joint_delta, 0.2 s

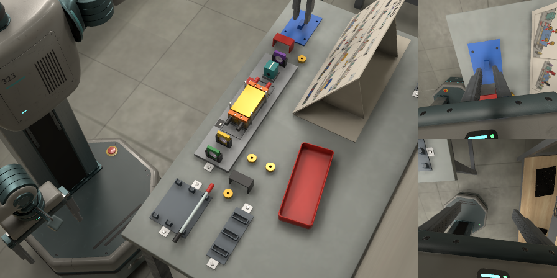R joints 97 50 -81 133 -76 98 -96, 436 -220 1025, 0 0 -100, 0 -100 0, 128. L joints 90 96 -89 88 90 -91 -86, 387 752 934, 0 0 -100, 98 21 0, 26. Torso joints 672. Base. Camera 1054 -259 2198, -39 34 -86, 72 69 -5

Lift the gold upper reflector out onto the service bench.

L514492540566504445575500 B500500500
